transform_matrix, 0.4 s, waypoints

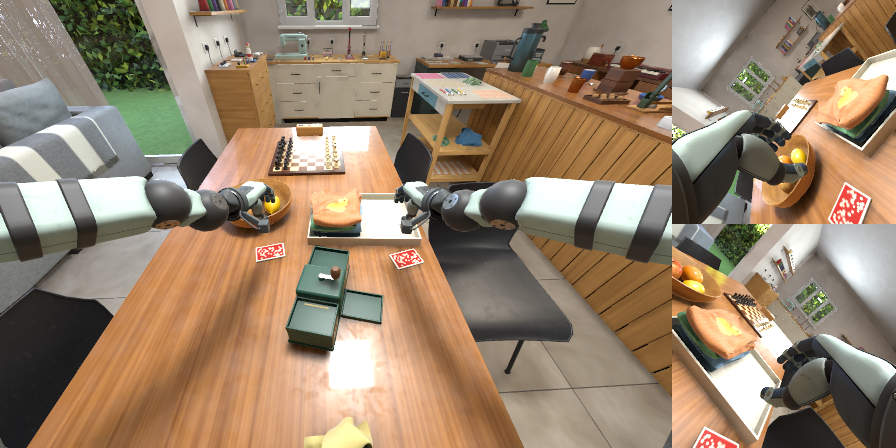R 609 -163 966, 40 13 -91, 89 17 42, 37, tips 13 14 104, 17 64 105, 3 64 105, -10 64 103. L 610 171 966, 40 -12 -91, -90 16 -42, 37, tips 13 -14 105, 18 -64 106, 3 -65 106, -11 -65 102. Base. Head 0 42. Camera 140 0 1340, 74 0 -67, 0 -100 0
right matrix: -0.213 0.891 0.400 0.609 0.976 0.175 0.130 -0.163 0.046 0.418 -0.907 0.966; gripper: 0.037; thumb: 0.013 0.014 0.104; index: 0.017 0.064 0.105; middle: 0.003 0.064 0.105; ring: -0.010 0.064 0.103
left matrix: -0.193 -0.895 0.402 0.610 -0.980 0.158 -0.119 0.171 0.044 -0.417 -0.908 0.966; gripper: 0.037; thumb: 0.013 -0.014 0.105; index: 0.018 -0.064 0.106; middle: 0.003 -0.065 0.106; ring: -0.011 -0.065 0.102
base: 0.000 0.000 0.000
head: 0.001 0.733

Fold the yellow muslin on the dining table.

right matrix: -0.213 0.892 0.400 0.609 0.976 0.175 0.130 -0.163 0.046 0.418 -0.907 0.966; index: 0.018 0.065 0.105; middle: 0.003 0.065 0.105
left matrix: -0.193 -0.895 0.401 0.611 -0.980 0.158 -0.119 0.171 0.043 -0.416 -0.908 0.965; index: 0.018 -0.065 0.105; middle: 0.003 -0.064 0.106; ring: -0.011 -0.064 0.103
base: -0.100 -0.004 0.014
head: 0.001 0.734
